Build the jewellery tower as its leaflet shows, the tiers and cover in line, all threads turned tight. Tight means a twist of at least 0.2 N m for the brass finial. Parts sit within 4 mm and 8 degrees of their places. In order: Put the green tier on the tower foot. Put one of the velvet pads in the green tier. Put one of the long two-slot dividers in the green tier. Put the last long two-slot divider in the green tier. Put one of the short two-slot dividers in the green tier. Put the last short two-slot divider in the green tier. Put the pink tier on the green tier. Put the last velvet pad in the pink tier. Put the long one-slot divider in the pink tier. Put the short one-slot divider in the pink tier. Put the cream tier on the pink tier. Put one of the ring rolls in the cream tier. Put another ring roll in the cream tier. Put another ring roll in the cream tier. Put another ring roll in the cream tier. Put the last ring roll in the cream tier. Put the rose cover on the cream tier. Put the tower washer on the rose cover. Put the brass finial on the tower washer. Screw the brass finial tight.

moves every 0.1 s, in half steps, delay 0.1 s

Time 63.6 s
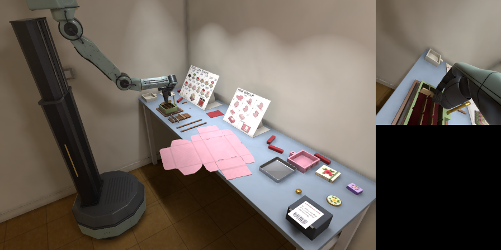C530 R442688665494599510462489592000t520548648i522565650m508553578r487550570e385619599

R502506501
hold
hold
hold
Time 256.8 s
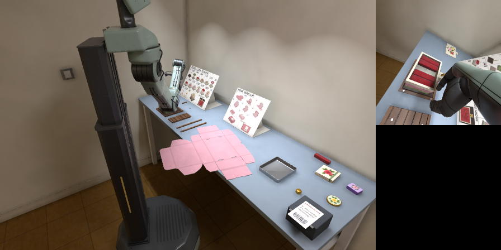C530 R470670649504596474476526593018t520530649i520582650m508552590r487549580e462649564

R579530473503524508500
R568532479504522506500
R550526484501516503500
R531516490500510500500
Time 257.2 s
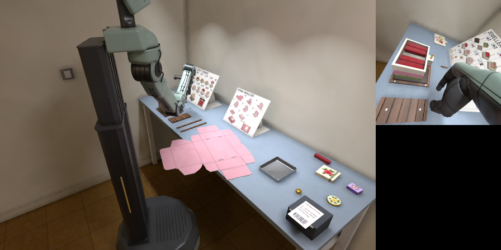C530 R484677644495597476490524597018t520530649i520582650m508552590r487549580e469653557

R513508495500504500500
hold
hold
hold
B498500498
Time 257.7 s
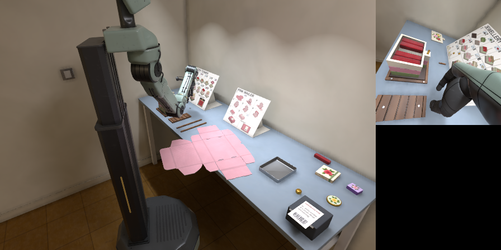C530 R486678644495597476492524597018t520530649i520582650m508552590r487549580e469654557

B492500491
B483500481
R499498497 B475501470
B467501461
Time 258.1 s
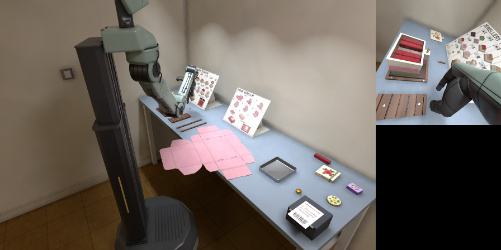C530 R487678641494597476495524597018t520530649i520582650m508552590r487549580e466654553

B460502455
R500500500500502500500 B455502448
B451503443
B447503440
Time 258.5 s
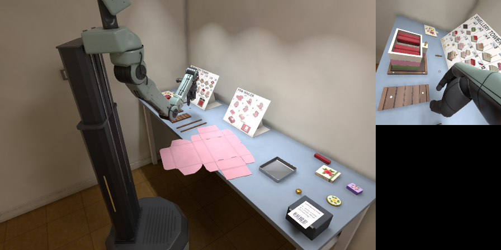C530 R490678630491597477508524597018t520530649i520582650m508552590r487549580e459654547

B445503438
B446503438
R500500500 B447503439
B450503443
